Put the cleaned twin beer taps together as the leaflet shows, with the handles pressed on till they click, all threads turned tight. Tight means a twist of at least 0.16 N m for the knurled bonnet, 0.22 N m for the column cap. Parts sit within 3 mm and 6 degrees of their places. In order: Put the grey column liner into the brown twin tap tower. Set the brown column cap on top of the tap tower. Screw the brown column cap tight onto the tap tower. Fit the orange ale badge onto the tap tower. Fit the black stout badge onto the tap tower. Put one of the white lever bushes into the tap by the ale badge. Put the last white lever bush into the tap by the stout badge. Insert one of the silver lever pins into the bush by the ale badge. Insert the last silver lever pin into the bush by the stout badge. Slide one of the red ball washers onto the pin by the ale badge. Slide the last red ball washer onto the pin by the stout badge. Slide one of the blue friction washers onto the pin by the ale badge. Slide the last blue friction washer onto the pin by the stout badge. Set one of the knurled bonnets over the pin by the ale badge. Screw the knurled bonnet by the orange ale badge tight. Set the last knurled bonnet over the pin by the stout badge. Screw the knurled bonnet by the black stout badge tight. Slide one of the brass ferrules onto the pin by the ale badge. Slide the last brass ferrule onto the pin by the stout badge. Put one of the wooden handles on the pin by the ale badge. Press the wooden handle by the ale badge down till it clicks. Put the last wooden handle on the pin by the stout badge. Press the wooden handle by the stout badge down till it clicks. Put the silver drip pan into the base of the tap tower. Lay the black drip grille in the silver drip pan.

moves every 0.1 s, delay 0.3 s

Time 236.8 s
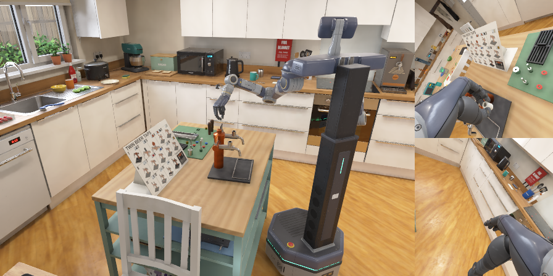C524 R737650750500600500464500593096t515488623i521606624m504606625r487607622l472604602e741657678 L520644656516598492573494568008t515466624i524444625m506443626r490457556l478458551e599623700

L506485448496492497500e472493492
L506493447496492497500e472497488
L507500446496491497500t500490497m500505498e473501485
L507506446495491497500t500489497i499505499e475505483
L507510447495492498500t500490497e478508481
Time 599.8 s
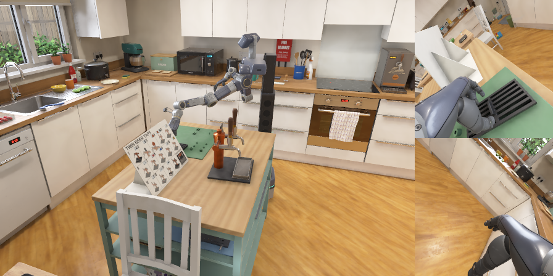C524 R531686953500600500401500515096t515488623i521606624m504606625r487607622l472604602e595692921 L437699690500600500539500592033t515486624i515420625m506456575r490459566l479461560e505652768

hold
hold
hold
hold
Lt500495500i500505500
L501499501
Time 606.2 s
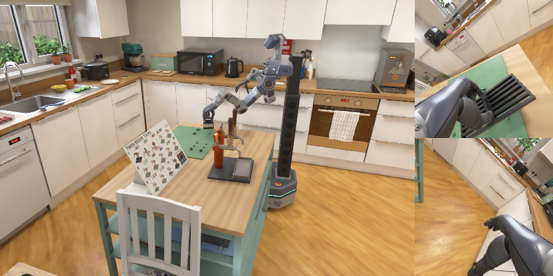C524 R593686942500600500402500520096t515488623i521606624m504606625r487607622l472604602e655692906 L507686751500600500600500500018t516476624i515431625m506455563r490457556l478458551e574676796

B439505492
B443505492
B448504493
B454503494
B462503495
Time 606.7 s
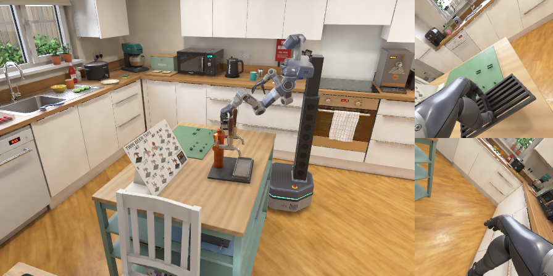C524 R631686934500600500403500524096t515488623i521606624m504606625r487607622l472604602e692692896 L539686745500600500600500496018t516476624i515431625m506455563r490457556l478458551e607676789

B469503495
B477502496
B486501498
hold
B497505500
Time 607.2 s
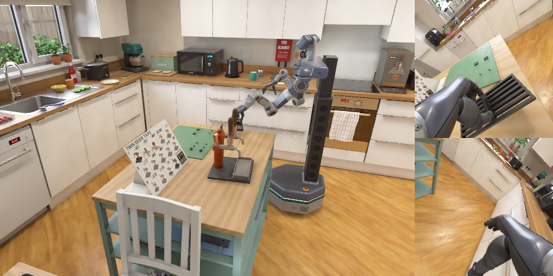C524 R653685928500600500403500526096t515488623i521606624m504606625r487607622l472604602e713692889 L556686742500600501600500494018t516476624i515431625m506455563r490457556l478458551e625676784

B493515499
B487526497
B482536496
B477544496
B474550496
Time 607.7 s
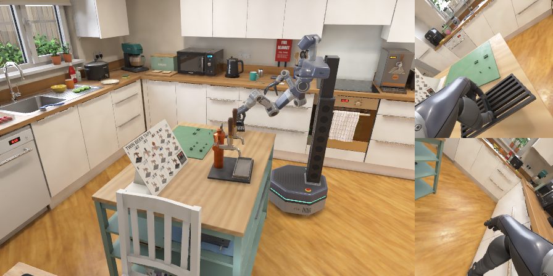C524 R655686923500600499403501526096t515488623i521606624m504606625r487607622l472604602e716692882 L558687737501600500600499494018t516476624i515431625m506455563r490457556l478458551e628676777

B472553495
B472555494
B472556495
B473555495
Lt501473491 B474551495
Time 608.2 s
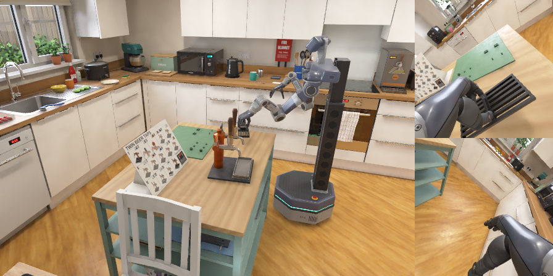C524 R664686892500600500404500528096t515488623i521606624m504606625r487607622l472604602e724692852 L563687708500600500600500492018t516476624i515431625m506455563r490457556l478458551e634676748

B477545496
B481537497
B486528497
B490519498
hold
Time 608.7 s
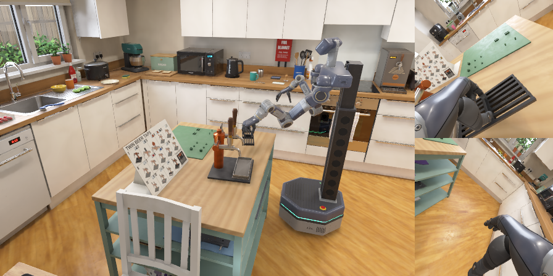C524 R672685863500600500404500530096t515488623i521606624m504606625r487607622l472604602e730692822 L568687680500600501600500490018t515476624i515431625m506455563r490457556l478458551e638676720

hold
hold
hold
hold
hold
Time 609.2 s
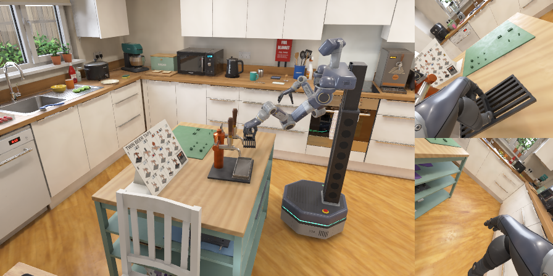C524 R673686859500600500405500530096t515488623i521606624m504606625r487607622l472604602e731692817 L568687677500600500600500490018t515476624i515431625m506455563r490457556l478458551e639676715

hold
hold
hold
L501487500
L501474498
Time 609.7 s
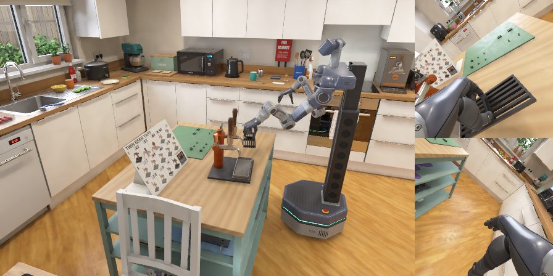C524 R673686858500600500405500530096t515488623i521606624m504606625r487607622l472604602e731692817 L569687676500600501600500490018t515476624i515431625m506455563r490457556l478458551e639676715

L501461494
L501454490
L500453482500501500500
L499457473500502500500
L499465464500502500500e474468475
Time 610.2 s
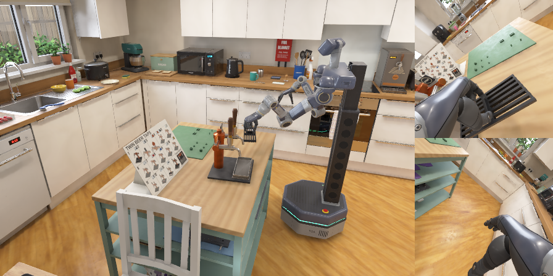C524 R673686858500600500405500530096t515488623i521606624m504606625r487607622l472604602e731692817 L569671674500600500600500490018t515476624i515431625m506455563r490457556l478458551e631668713

L500473457500502500500
L499481453500503500500
L499489451500503501500
L499496449500502501500t503473491
L499502449500502501500
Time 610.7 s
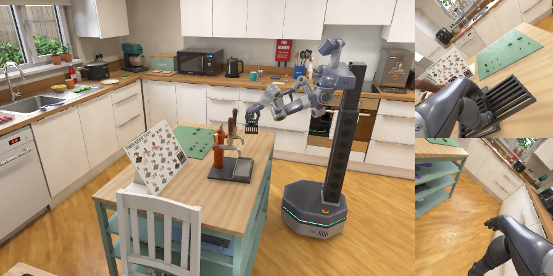C524 R673686858500600500405500530096t515488623i521606624m504606625r487607622l472604602e731692816 L568654654501600500599499486018t515476624i515431625m506455563r490457556l478458551e618652697

L499507450500503501500
L499510451e503490465
L500515452499502500500e505490467
L500521455499503500500
L500530463
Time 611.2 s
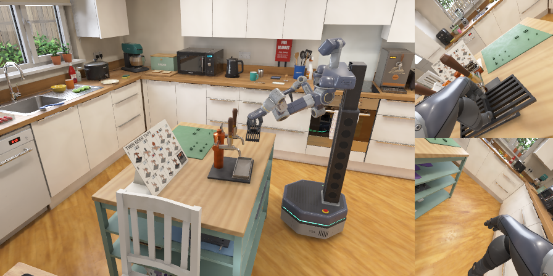C524 R673686858500600500405500530096t515488623i521606624m504606625r487607622l472604602e731692817 L567656626500600501598500481018t515476624i515431625m506455563r490457556l478458551e617645675

L500538473499501501500
L499545486
L497546497
L490536503
L481524506
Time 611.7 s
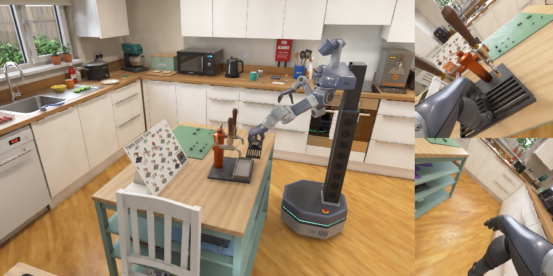C524 R673685858500600500405500530096t515488623i521606624m504606625r487607622l472604602e731692817 L566675608500600500598500478018t515476624i515431625m506455563r490457556l478458551e623647663

L475513508
L474507507
L479507505
L487509504
L495506502t504473491
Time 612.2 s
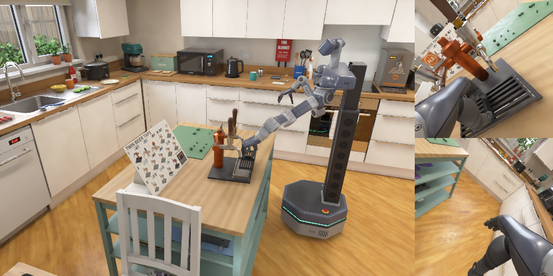C524 R673685858500600500405500530096t515488623i521606624m504606625r487607622l472604602e731692817 L555688610500600500598500478018t515476624i515431625m506455563r490457556l478458551e623649662

L499501501
hold
hold
hold
hold
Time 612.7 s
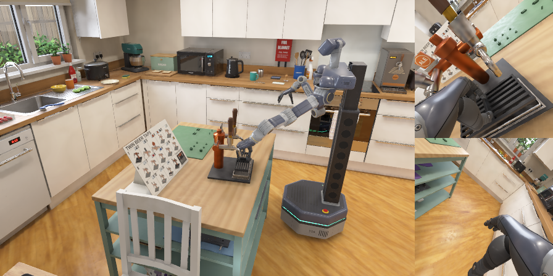C524 R673685858500600500405500530096t515488623i521606624m504606625r487607622l472604602e731692817 L551691611500600500598500478018t516476624i515431625m506455563r490457556l478458551e623648661

L501498501
hold
L502498501
hold
hold
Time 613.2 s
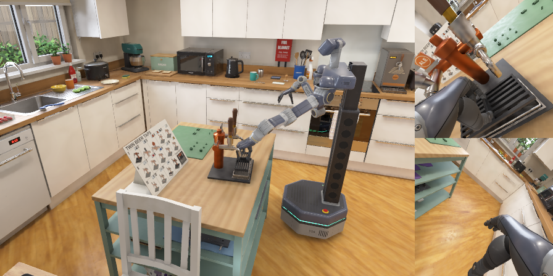C524 R673685858500600500405500530096t515488623i521606624m504606625r487607622l472604602e731692817 L551691611500600500598500478018t516476624i515431625m506455563r490457556l478458551e623648661

hold
L501504500500501500500
L501509500500502500500
L502510500
L502509500
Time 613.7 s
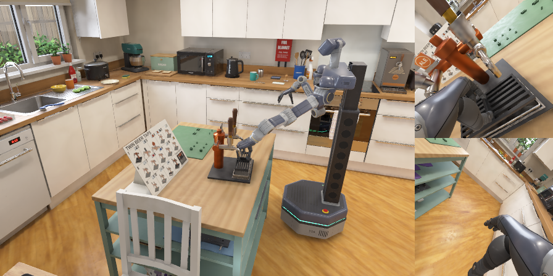C524 R673685858500600500405500530096t515488623i521606624m504606625r487607622l472604602e731692817 L551692611500600500597500477018t516476624i515431625m506455563r490457556l478458551e623648661

L501508500
L501506500499500501500
hold
L501499501
hold
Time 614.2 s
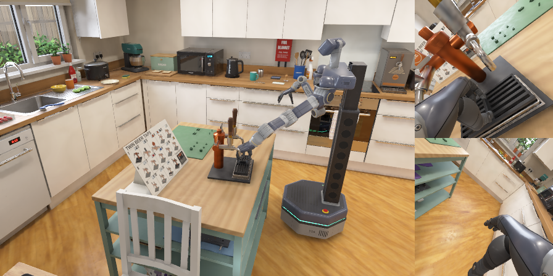C524 R673685858500600500405500530096t515488623i521606624m504606625r487607622l472604602e731692817 L552697611500600499597500476018t516476624i515431625m506455563r490457556l478458551e625650661

hold
L501503501
L501507501t501473491i504529489
L502507500
L501505500
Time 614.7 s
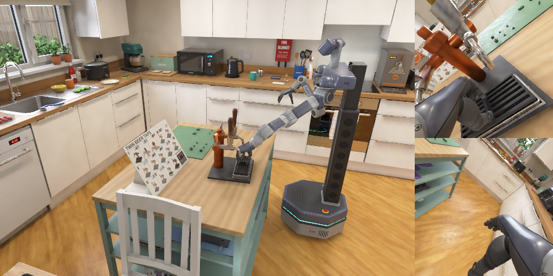C524 R673685858500600500405500530096t515488623i521606624m504606625r487607622l472604602e731692817 L551698611499600499597500476018t516476624i515431625m506455563r490457556l478458551e625650661

hold
hold
L502499500
hold
hold
